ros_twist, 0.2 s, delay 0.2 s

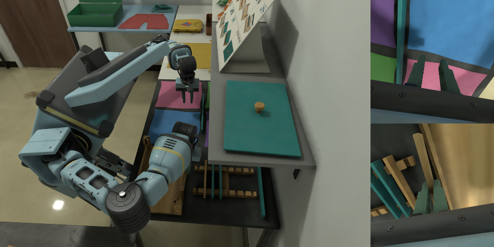R 464 -127 91, 0 -1 -100, -100 5 0, 7. L 416 294 99, 0 1 -100, -100 -5 0, 26. Base. Camera 563 -700 910, -12 71 -70, 99 14 -3

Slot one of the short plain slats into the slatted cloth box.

right_twist: {linear: {x: -0.039, y: -0.053, z: 0.015}, angular: {x: 0.00, y: -0.01, z: -0.58}}
right_gripper: {position: 0.000}
left_twist: {linear: {x: 0.000, y: 0.000, z: 0.000}, angular: {x: 0.00, y: 0.00, z: 0.00}}
left_gripper: {position: 0.026}
cmd_vel: {linear: {x: 0.000, y: 0.000}, angular: {z: 0.00}}
